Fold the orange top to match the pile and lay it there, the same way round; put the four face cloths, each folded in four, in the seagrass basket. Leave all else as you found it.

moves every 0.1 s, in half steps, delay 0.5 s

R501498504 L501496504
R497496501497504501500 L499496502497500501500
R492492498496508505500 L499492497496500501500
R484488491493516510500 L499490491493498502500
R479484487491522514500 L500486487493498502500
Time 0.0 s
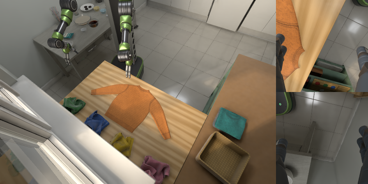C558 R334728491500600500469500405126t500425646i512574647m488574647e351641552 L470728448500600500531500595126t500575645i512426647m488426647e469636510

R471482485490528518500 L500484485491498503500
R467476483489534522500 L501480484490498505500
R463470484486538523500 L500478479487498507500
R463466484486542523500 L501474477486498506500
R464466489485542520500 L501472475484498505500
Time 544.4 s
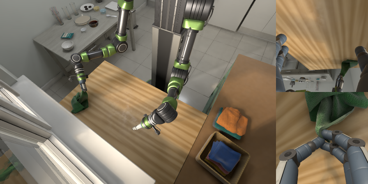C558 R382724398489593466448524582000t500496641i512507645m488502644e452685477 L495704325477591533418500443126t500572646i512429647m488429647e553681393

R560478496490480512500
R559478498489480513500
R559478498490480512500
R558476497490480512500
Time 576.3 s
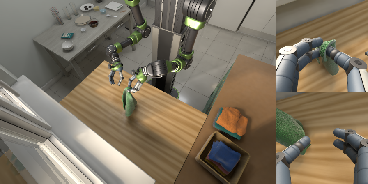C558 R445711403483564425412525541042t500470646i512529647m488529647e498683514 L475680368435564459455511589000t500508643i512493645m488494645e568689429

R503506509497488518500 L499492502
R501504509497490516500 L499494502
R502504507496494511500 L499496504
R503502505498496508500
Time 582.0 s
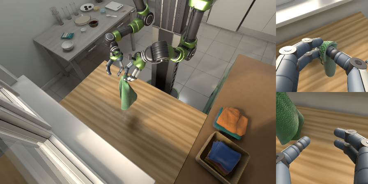C558 R446688407481553417403500523044t500469646i512530647m488530647e503657516 L473652368435564459455511589000t500508643i512493645m488494645e566664427

R501508498499492502500 L501504503489512496500
R503510499501490503500 L501504503487514496500
R503512499501490503500 L502504501487514496500
R503514497501490503500 L500504500485516495500
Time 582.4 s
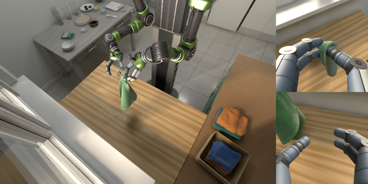C558 R446689407482553417402500521044t500469646i512530647m488530647e502657515 L474653368434563459458514590000t500508643i512493645m488494645e565664427

R501514496499490502500 L500506500483516495500
R501514496499488502500t500499500i500501500m500501500 L500506500482518492500
R501514496501486504500 L502508501482518492500
R501516496501486504500 L500508500481520494500
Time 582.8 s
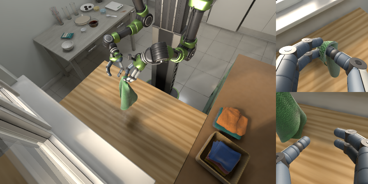C558 R446691406485552416401499517044t500469646i512530647m488530647e501658513 L473654368433562460464521591000t500508643i512493645m488494645e565664427

R502516494501486504500 L502510501479520493500
R501516496501488503500 L500510500479522493500
R503516497501488503500 L502508501478522491500
R501516496501488504500m500501500 L500508500478522491500
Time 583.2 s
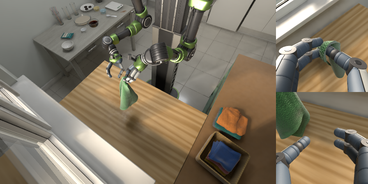C558 R446693406490552415401498510044t500469646i512530647m488530647e499659511 L473655368431560460474530592000t500508643i512493645m488494645e565664426

R503516497499486504500 L502508501477522493500
R501516496499486504500 L500510500479522493500
R501516496501488503500 L502510501479522493500
R502516494501488503500 L500510500478522491500
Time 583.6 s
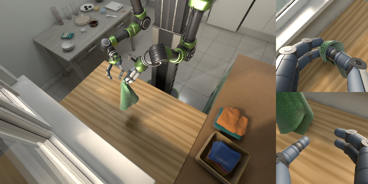C558 R446696405495553415400495503045t500468646i512531647m488530647e496660509 L473656367429559461486542590000t500508643i512493645m488494645e564664426

R504516495501488503500 L502510501478522491500
R503516497499486504500t500499500i500501500 L500510500477522493500
R501516496501486504500 L502510501477522493500
R501516496501486504500 L502510501477522493500
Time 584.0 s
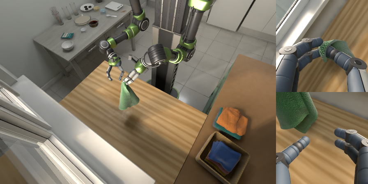C558 R446699404501553415400493495045t500468646i512531647m488531647e494661506 L473658367426557463499553585000t500508643i512493645m488494645e564664425

R501514496501488503500 L502508501477522493500
R501516496501488503500m500501500 L501508498477522493500
R503516497499488502500 L500508500479524493500
R502516494499488504500 L500510500480524491500
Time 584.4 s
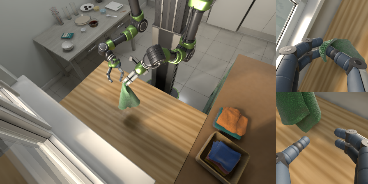C558 R446702403506553415401492488046t500468646i512531647m488531647e491662504 L473660367425556466512563577000t500508643i512493645m488494645e563664425

R502516494501488504500 L500510500478522491500t500484492
R502516494501486504500 L501510498478522491500
R501516496501486504500 L502510501477522493500
R501514496499486502500t500499500i500501500 L502512501477522493500
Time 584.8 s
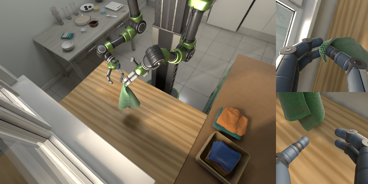C558 R447705402511554416402490481047t500467646i512531647m488531647e488663501 L472662366422555468524572565000t500508643i512493645m488495645e563664425

R503516497501488503500 L502512501479522493500
R503516497501488503500 L500514500479520493500
R502516494501488504500 L500514500479520493500
R502516494501486504500 L500516500481518494500
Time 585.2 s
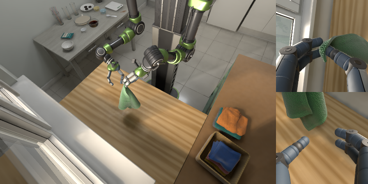C558 R447708401516554417404488474047t500467646i512531647m488532647e485664499 L472664366421555472535578552000t500508643i512493645m488495645e563664424

R502514494501488504500 L502516501481518494500
R501514496501488503500i500501500m500501500 L502516501483516495500
R503512497499490502500 L502518501485516495500
R503512497499490502500 L502520501485514493500
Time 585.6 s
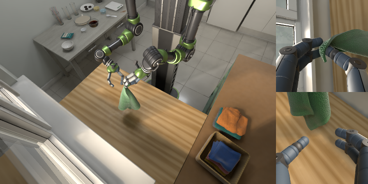C558 R447711400521554419407487466048t500467646i512532647m488532647e482664496 L472666366420554475544582537000t500508643i512493645m488495645e563664425

R503510497499490502500 L502522501487514496500
R501510498501492503500 L502524501487512496500
R501508498501492503500 L502524501489510496500
R501508498 L502522501490508497500
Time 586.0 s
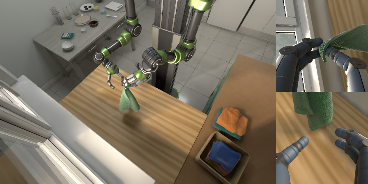C558 R447713399526555421410485460048t500467646i512532647m488532647e479664494 L472669366419555478550584523000t500507643i512493645m488495645e564664426

R503506499499494502500 L501518503492508498500
R502506501 L502516501492508498500
hold
hold
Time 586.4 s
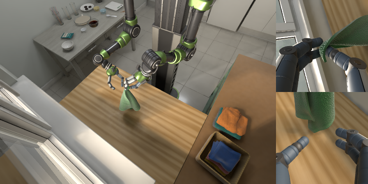C558 R448715398530555422412484455049t500467646i512533647m488533647e477664492 L472672366419555480554583512000t500507643i512493645m488495645e565664427

L501500503
hold
hold
hold
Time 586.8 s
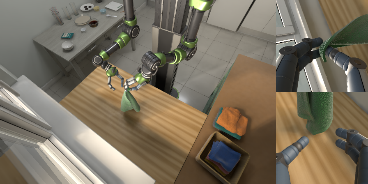C558 R448717398532556423414483452049t500467646i512533647m488533647e475664491 L472676366419556481556583505000t500507643i512493645m488495645e566664428

hold
hold
hold
hold
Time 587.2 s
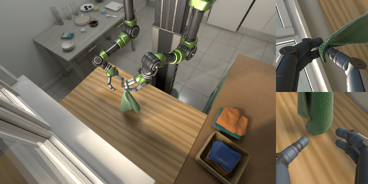C558 R448717398532556423414483452049t500467646i512533647m488533647e475664490 L472677366419556482556583503000t500507643i512493645m488495645e567664428

hold
hold
hold
hold
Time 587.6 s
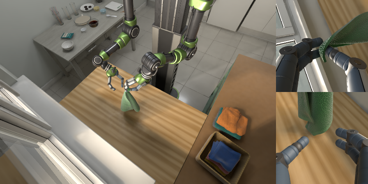C558 R448717398532556423414483452049t500467646i512533647m488533647e475664490 L472677366419556482556583503000t500507643i512493645m488495645e567664428

hold
hold
hold
hold
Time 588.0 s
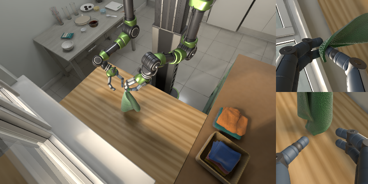C558 R448717398532556423414483452049t500467646i512533647m488533647e475664490 L472677366419556482556583503000t500507643i512493645m488495645e567664428

hold
hold
hold
hold
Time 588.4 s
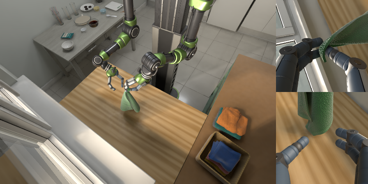C558 R448717398532556423414483452049t500467646i512533647m488533647e475664491 L472677366419556482556583503000t500507643i512493645m488495645e567664428

hold
hold
hold
hold
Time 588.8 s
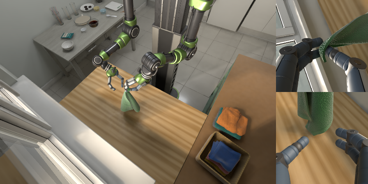C558 R448717398532556423414483452049t500467646i512533647m488533647e475664490 L472677366419556482556583503000t500507643i512493645m488495645e567664428

hold
hold
hold
hold
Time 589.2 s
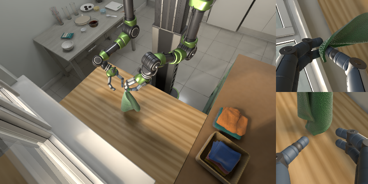C558 R448717398532556423414483452049t500467646i512533647m488533647e475664490 L472677366419556482556583503000t500507643i512493645m488495645e567664428

hold
hold
hold
L501498503498502499500
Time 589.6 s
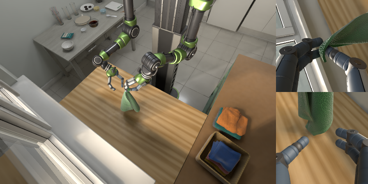C558 R448717398532556423414483452049t500467646i512533647m488533647e475664490 L472677366419556482556583503000t500507643i512493645m488495645e567664428

L503498503496504499500
L503500505494506498500
L503500505492508500500
L502502507492510500500
L504500508490510499500
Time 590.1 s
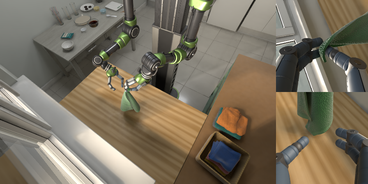C558 R448717398532556423414483452049t500467646i512533647m488533647e475664490 L472677366419556482556583503000t500507643i512493645m488495645e567664428

L503502509488512498500
L503502509486514498500
L503502509486514498500
L505502510486514498500
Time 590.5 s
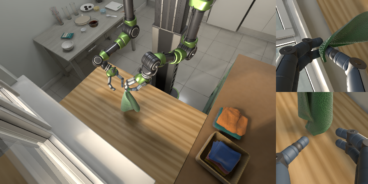C558 R448717398532556423414483452049t500467646i512533647m488533647e475664490 L472677366419556483557582500000t500507643i512493645m488495645e567664429

L505502510484514497500
L503502509484516499500
L503502509484516499500
L503502509486516498500
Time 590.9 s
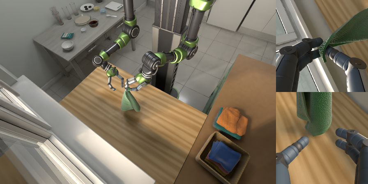C558 R448717398532556423414483452049t500467646i512533647m488533647e475664490 L472677367418555484557582490000t500507643i512493645m488495645e568664430

L503502509486514498500
L503500509486514498500
L503500509484514497500
L503500509484516497500
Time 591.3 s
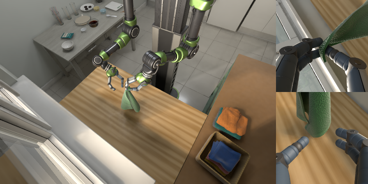C558 R448717398532556423414483452049t500467646i512533647m488533647e475664490 L473678368418555487557579479000t500507643i512493645m488495645e570664431

L503502509486514498500
L504502508488512498500
L504502508490510499500
L502500507490510499500
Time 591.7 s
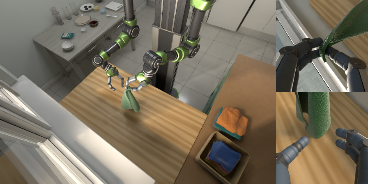C558 R448717398532556423414483452049t500467646i512533647m488533647e475664490 L473678370417555489555577467000t500507643i512493645m488495645e572664433

L502500507492508500500
L503500505494506500500
L503500505496504501500
hold
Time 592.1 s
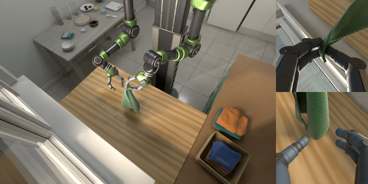C558 R448717398532556423414483452049t500467646i512533647m488533647e475664490 L473679371417556492553573457000t500507643i512493645m488495645e574664434

hold
hold
R506498502500498500500t500501500i500499500m500499500 Li500515493
R511498504500496500500
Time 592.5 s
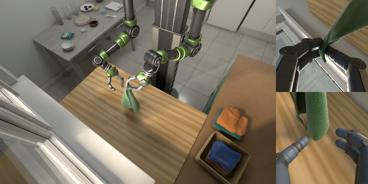C558 R448717398532556423414483452049t500467646i512533647m488533647e475664490 L473679372417556493551570451000t500507643i512493645m488495645e575664435

R517500505500494500500t500504499i500497499m500497499
R521500507503492499500t500502500i500497500m500497500 Lm500512494
R525502508503490499500t500505499i500496499m500496499
R527502506503490499500t500502500i500498500m500497500
R530504505501488498500t500504500i500498500m500497500
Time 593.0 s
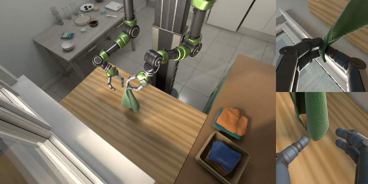C558 R448717398532556423414483451049t500467646i512533647m488533647e475664490 L473679372417556493551570449000t500507643i512493645m488495645e575664435

R531506501501488498500t500508498i500494499m500494499
R530506499503488497500t500502500i500499500m500499500
R528506496503488497500t500506498i500495499m500495499
R526506496503488499500t500499501i500501501m500500501
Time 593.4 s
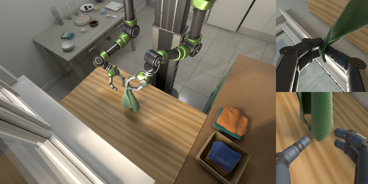C558 R451717399536556425416484448043t500470645i512530646m488530646e476664491 L473679372417556493551570449000t500507643i512493645m488495645e575664435

R526508496503488499500t500503500i500497500m500497500
R527510494503488499500t500498501i500501501m500501501
R527510494501488498500t500504499i500496499m500496499
R524512489501488498500t500499501i500498501m500499501
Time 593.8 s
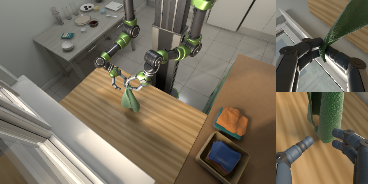C558 R456718399541556428420485442032t500476644i512526646m488525646e475664491 L473679372417556493551570449000t500507643i512493645m488495645e575664435

R523514488501490498500t500503500i500498500m500497500
R519516485503492499500t500499501i500499501m500499501
R516514484503492499500t500503499i500498499m500497499
R511512485t500506498i500494498m500494498
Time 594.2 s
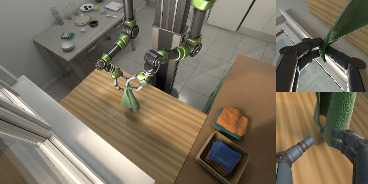C558 R460720398547557432424487437030t500477645i512525646m488524646e474664489 L473679372417556493551570449000t500507643i512493645m488495645e575664435

R508510488t500499501i500499500m500499500
R506506494500498500500i500500501m500501501
Rm500503501
hold
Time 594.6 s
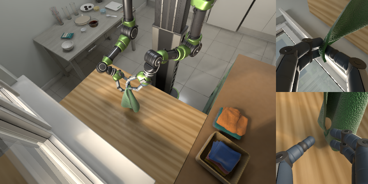C558 R464722396551557436428488432027t500478645i512523646m488522647e472664486 L473679372417556493551570449000t500507643i512493645m488495645e575664435

hold
hold
R503500499t500501500i500499500
R504502495
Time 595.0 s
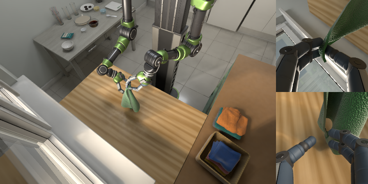C558 R465724393553557438429489430023t500479645i512520646m488519646e471664483 L473679372417556493551570449000t500507643i512493645m488495645e575664435

R505506491m500499500
R507508490
R508508488
R509508486
R511510487
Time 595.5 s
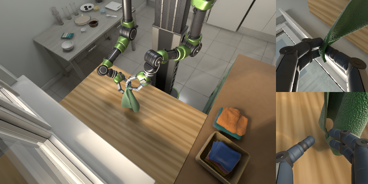C558 R466724393553557438430489430026t500478646i512521647m488521647e470664483 L473679372417556493551570449000t500507643i512493645m488495645e575664435

R513510485
R514512488
R514512488
R514512488
